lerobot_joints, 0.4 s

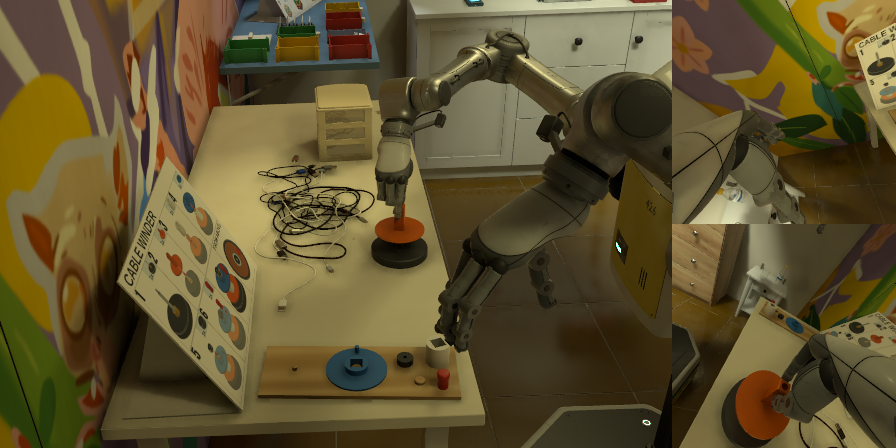R joints 73 86 -60 126 117 -54 -22, 521 -235 108, 0 3 -100, 25 97 3, 7, tips 16 34 134, 17 64 135, 7 49 68, -11 47 60. L joints 110 103 -67 99 -90 99 -137, 476 452 367, 1 0 -100, -91 -42 0, 104, tips 9 10 133, 25 -112 135, 6 -113 135, -11 -113 131. Torso joints 479. Base. Camera 636 1067 838, 1 -86 -50, -100 1 -3
{"right_j1.pos": 73.5, "right_j2.pos": 86.5, "right_j3.pos": -60.1, "right_j4.pos": 126.3, "right_j5.pos": 117.4, "right_j6.pos": -54.4, "right_j7.pos": -22.4, "right_grip.pos": 6, "right_thumb_x.pos": 15.8, "right_thumb_y.pos": 33.7, "right_thumb_z.pos": 133.9, "right_index_x.pos": 16.8, "right_index_y.pos": 63.9, "right_index_z.pos": 135.5, "right_middle_x.pos": 6.9, "right_middle_y.pos": 48.8, "right_middle_z.pos": 67.5, "right_ring_x.pos": -10.8, "right_ring_y.pos": 46.8, "right_ring_z.pos": 60.2, "left_j1.pos": 110.0, "left_j2.pos": 103.4, "left_j3.pos": -67.2, "left_j4.pos": 99.0, "left_j5.pos": -89.8, "left_j6.pos": 99.5, "left_j7.pos": -137.1, "left_grip.pos": 100, "left_thumb_x.pos": 8.8, "left_thumb_y.pos": 9.9, "left_thumb_z.pos": 133.1, "left_index_x.pos": 24.9, "left_index_y.pos": -112.5, "left_index_z.pos": 134.8, "left_middle_x.pos": 6.5, "left_middle_y.pos": -112.6, "left_middle_z.pos": 135.3, "left_ring_x.pos": -11.4, "left_ring_y.pos": -113.3, "left_ring_z.pos": 131.3, "t1.pos": 479.3, "forward.pos": 0.0, "left.pos": 0.0, "turn_left.pos": 0.0}

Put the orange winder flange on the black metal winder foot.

{"right_j1.pos": 72.5, "right_j2.pos": 86.2, "right_j3.pos": -60.6, "right_j4.pos": 126.7, "right_j5.pos": 116.2, "right_j6.pos": -53.4, "right_j7.pos": -22.4, "right_grip.pos": 0, "right_thumb_x.pos": 17.7, "right_thumb_y.pos": 55.1, "right_thumb_z.pos": 127.1, "right_index_x.pos": 20.0, "right_index_y.pos": 44.2, "right_index_z.pos": 128.0, "right_middle_x.pos": 6.9, "right_middle_y.pos": 48.8, "right_middle_z.pos": 67.4, "right_ring_x.pos": -10.8, "right_ring_y.pos": 46.9, "right_ring_z.pos": 60.2, "left_j1.pos": 110.0, "left_j2.pos": 103.4, "left_j3.pos": -67.2, "left_j4.pos": 99.0, "left_j5.pos": -89.8, "left_j6.pos": 99.5, "left_j7.pos": -137.1, "left_grip.pos": 100, "left_thumb_x.pos": 8.8, "left_thumb_y.pos": 9.9, "left_thumb_z.pos": 133.1, "left_index_x.pos": 24.9, "left_index_y.pos": -112.5, "left_index_z.pos": 134.8, "left_middle_x.pos": 6.5, "left_middle_y.pos": -112.5, "left_middle_z.pos": 135.3, "left_ring_x.pos": -11.4, "left_ring_y.pos": -113.3, "left_ring_z.pos": 131.3, "t1.pos": 479.3, "forward.pos": -0.1, "left.pos": -0.1, "turn_left.pos": 0.0}
